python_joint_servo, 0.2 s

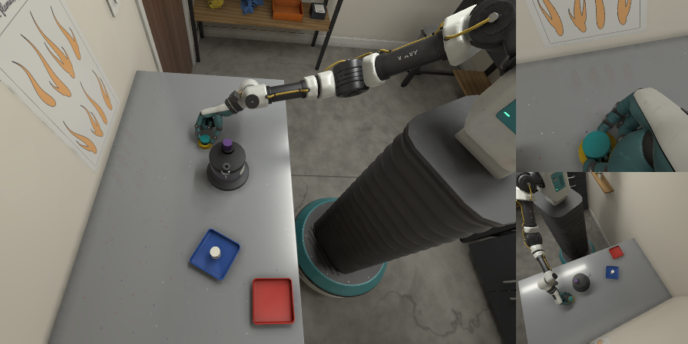R joints 18 33 57 59 -28 25, 562 -489 868, 51 50 -70, 70 -71 1, 21, tips 15 22 124, 15 70 125, 7 45 63, -10 43 55, -22 41 51. Torso joints 461. Base. Camera 681 40 1605, -27 -40 -88, -90 43 9
arm.servo_j([0.322, 0.578, 0.999, 1.037, -0.491, 0.442])
arm.gripper.move(0.021)
arm.move_thumb(0.015, 0.022, 0.124)
arm.move_index(0.015, 0.070, 0.125)
arm.move_middle(0.007, 0.045, 0.063)
arm.move_ring(-0.010, 0.043, 0.055)
arm.move_little(-0.022, 0.041, 0.051)
torso.move(0.461)
base.move(0.000, 0.000, 0.000)

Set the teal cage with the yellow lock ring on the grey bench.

arm.servo_j([0.324, 0.577, 0.994, 1.038, -0.493, 0.438])
arm.gripper.move(0.034)
arm.move_thumb(0.015, 0.013, 0.124)
arm.move_index(0.015, 0.082, 0.125)
arm.move_middle(0.007, 0.044, 0.069)
arm.move_ring(-0.010, 0.039, 0.059)
arm.move_little(-0.021, 0.038, 0.054)
